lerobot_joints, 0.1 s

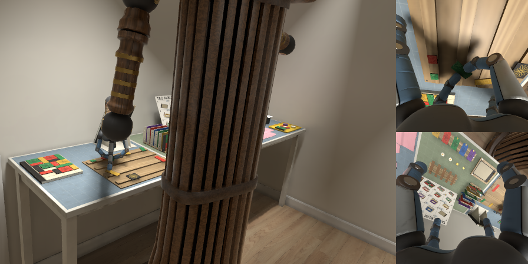R joints 78 77 -90 123 79 -97 -45, 534 -402 1246, 0 0 -100, 0 100 0, 195, tips 0 -110 179, 109 0 179, 0 109 179, -109 0 179. L joints -51 -15 34 106 8 -93 85, 446 190 846, 1 -1 -100, -39 -92 0, 18, tips 0 19 163, 139 0 163, 0 -19 163, -143 0 161. Torso joints 610. Base. Camera -937 681 1470, 77 -56 -29, -56 -82 11
{"right_j1.pos": 78.2, "right_j2.pos": 77.3, "right_j3.pos": -90.0, "right_j4.pos": 123.4, "right_j5.pos": 79.3, "right_j6.pos": -96.9, "right_j7.pos": -45.4, "right_grip.pos": 100, "right_thumb_x.pos": 0.0, "right_thumb_y.pos": -109.6, "right_thumb_z.pos": 178.9, "right_index_x.pos": 109.4, "right_index_y.pos": 0.0, "right_index_z.pos": 179.0, "right_middle_x.pos": 0.0, "right_middle_y.pos": 109.4, "right_middle_z.pos": 179.0, "right_ring_x.pos": -109.4, "right_ring_y.pos": 0.0, "right_ring_z.pos": 179.0, "left_j1.pos": -50.6, "left_j2.pos": -14.9, "left_j3.pos": 33.6, "left_j4.pos": 105.8, "left_j5.pos": 8.4, "left_j6.pos": -92.7, "left_j7.pos": 85.1, "left_grip.pos": 9, "left_thumb_x.pos": 0.0, "left_thumb_y.pos": 18.8, "left_thumb_z.pos": 163.1, "left_index_x.pos": 139.3, "left_index_y.pos": 0.0, "left_index_z.pos": 162.6, "left_middle_x.pos": -0.3, "left_middle_y.pos": -18.6, "left_middle_z.pos": 162.8, "left_ring_x.pos": -142.6, "left_ring_y.pos": 0.0, "left_ring_z.pos": 160.7, "t1.pos": 609.5, "forward.pos": 0.0, "left.pos": 0.0, "turn_left.pos": 0.0}

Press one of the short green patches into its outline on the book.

{"right_j1.pos": 78.2, "right_j2.pos": 77.3, "right_j3.pos": -90.0, "right_j4.pos": 123.5, "right_j5.pos": 79.3, "right_j6.pos": -96.9, "right_j7.pos": -45.4, "right_grip.pos": 100, "right_thumb_x.pos": 0.0, "right_thumb_y.pos": -109.6, "right_thumb_z.pos": 178.9, "right_index_x.pos": 109.4, "right_index_y.pos": 0.0, "right_index_z.pos": 179.0, "right_middle_x.pos": 0.0, "right_middle_y.pos": 109.4, "right_middle_z.pos": 179.0, "right_ring_x.pos": -109.4, "right_ring_y.pos": 0.0, "right_ring_z.pos": 179.0, "left_j1.pos": -52.5, "left_j2.pos": -18.6, "left_j3.pos": 37.7, "left_j4.pos": 107.2, "left_j5.pos": 11.3, "left_j6.pos": -91.8, "left_j7.pos": 66.8, "left_grip.pos": 8, "left_thumb_x.pos": 0.0, "left_thumb_y.pos": 17.8, "left_thumb_z.pos": 163.0, "left_index_x.pos": 139.3, "left_index_y.pos": 0.0, "left_index_z.pos": 162.5, "left_middle_x.pos": -0.3, "left_middle_y.pos": -17.1, "left_middle_z.pos": 162.3, "left_ring_x.pos": -143.2, "left_ring_y.pos": 0.0, "left_ring_z.pos": 160.1, "t1.pos": 609.4, "forward.pos": 0.1, "left.pos": -0.1, "turn_left.pos": 0.0}
